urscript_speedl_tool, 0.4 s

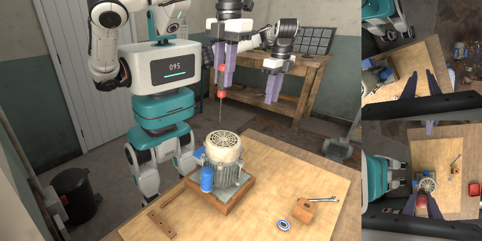R 122 193 581, 0 100 0, 53 0 -85, 29. L 352 327 738, 0 100 0, 83 0 56, 30. Base. Camera 597, -1 49 87, 100 2 0

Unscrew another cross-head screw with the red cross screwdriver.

speedl(in_tool([0.073, 0.073, -0.001, 0.00, -0.01, 2.16]), a=5) # right
rq_move(254) # right
speedl(in_tool([0.000, 0.000, 0.000, 0.00, 0.00, 0.00]), a=5) # left
rq_move(196) # left
set_base([0.000, 0.000, 0.000])
